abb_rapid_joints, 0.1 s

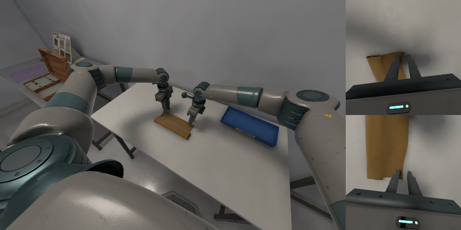R joints 87 -2 -107 78 -89 68 -4, 593 142 876, 1 9 -100, 99 -10 0, 26. L joints 80 53 -95 95 -93 74 -53, 613 337 876, -1 -10 -100, 100 -10 0, 26. Torso joints 753. Base. Head 27 49. Camera 126 38 1475, 58 30 -76, 46 -89 0
T_ROB_R: MoveAbsJ [86.8,-1.8,-106.8,77.5,-89.3,67.7,-4.4], vmax, fine, tool0;
T_ROB_R: g_MoveTo 26.1;
T_ROB_L: MoveAbsJ [79.8,52.7,-95.1,94.8,-93.0,74.1,-53.5], vmax, fine, tool0;
T_ROB_L: g_MoveTo 26.2;
Set_torso [753.1];
Set_base [0.0,0.0,0.0];
Set_head [27.2,48.8];

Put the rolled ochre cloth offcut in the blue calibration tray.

T_ROB_R: MoveAbsJ [89.0,-2.0,-105.9,78.7,-87.8,69.4,-4.0], vmax, fine, tool0;
T_ROB_R: g_MoveTo 34.1;
T_ROB_L: MoveAbsJ [82.5,54.2,-94.3,96.3,-91.8,77.2,-53.6], vmax, fine, tool0;
Set_base [0.0,0.1,0.0];
